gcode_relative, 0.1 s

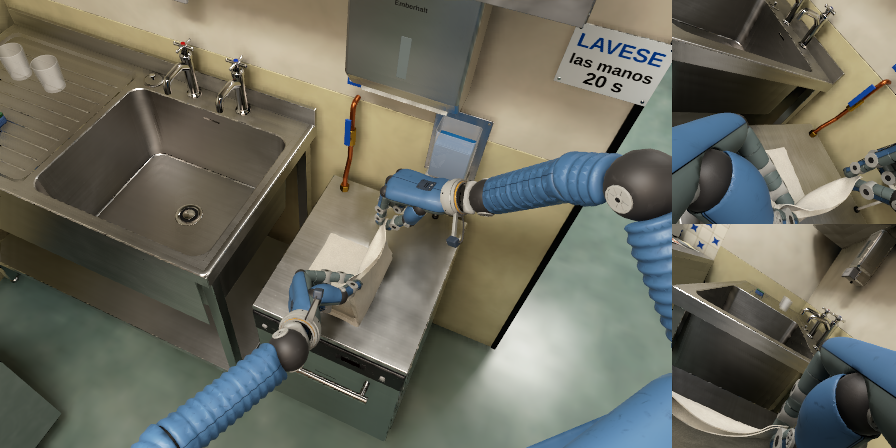R 799 -27 188, 24 19 -95, 78 55 31, 0, tips 27 63 199, 32 87 201, 11 72 101, -19 69 90. L 657 132 178, 16 -89 -43, -88 -33 34, 0, tips 27 -60 197, 30 -86 199, 11 -72 101, -19 -69 90. Camera 29 428 1335, 56 -23 -80, -35 -94 2

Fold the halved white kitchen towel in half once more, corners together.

T1 G91 G1 X5.7 Y6.0 Z-5.0 A-0.7 B0.9 C-1.1 S0.0
T2 G91 G1 X5.2 Y6.2 Z-5.3 A-0.9 B3.6 C1.7 S0.1
